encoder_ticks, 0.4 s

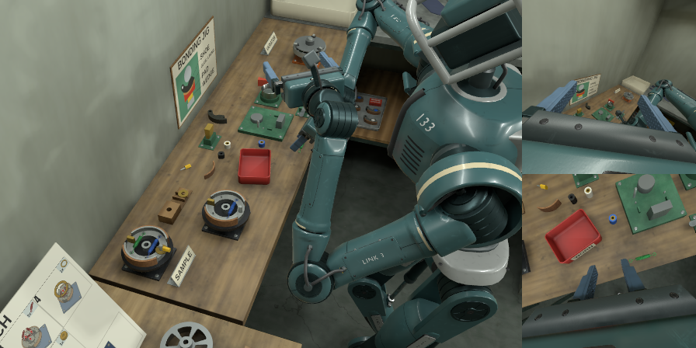R joints 91 67 -125 139 -148 73 106, 364 -274 905, 47 -15 -87, -30 -95 0, 43. L joints 54 11 -28 133 -126 72 19, 376 -55 1298, 40 -91 -7, -92 -40 2, 110. Torso joints 441. Base. Camera 337 873 1888, 8 -71 -70, -99 -12 0
3086,2806,623,3627,367,2881,3249,43,2658,2171,1730,3567,616,2862,2263,110,441,0,0,2048

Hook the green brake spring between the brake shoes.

3047,3023,671,3588,498,2747,2936,43,2657,2172,1730,3567,616,2861,2262,110,441,0,0,2048
